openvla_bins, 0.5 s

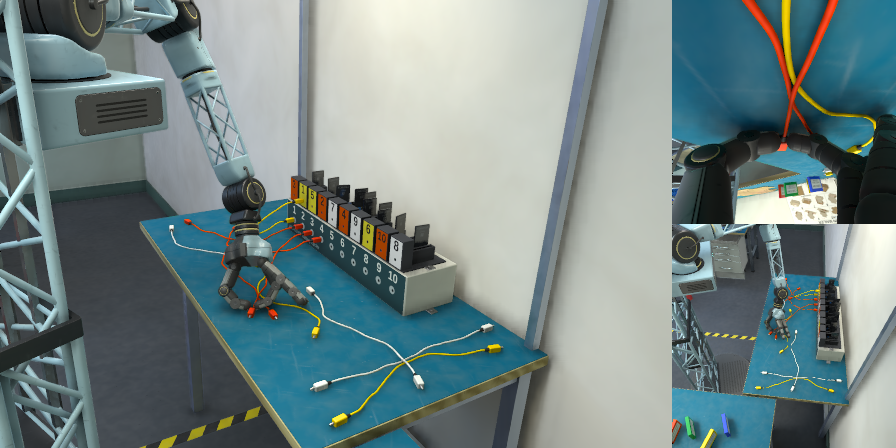R -199 203 1333, 11 98 -17, 99 -11 -4, 6, tips 0 -16 157, 30 119 162, 0 13 160, -30 119 162. Camera 1493, 4 -93 -37

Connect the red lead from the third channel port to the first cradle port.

129 99 123 127 116 125 0 128 124 131 128 121 133 128 136 134 128 117 135
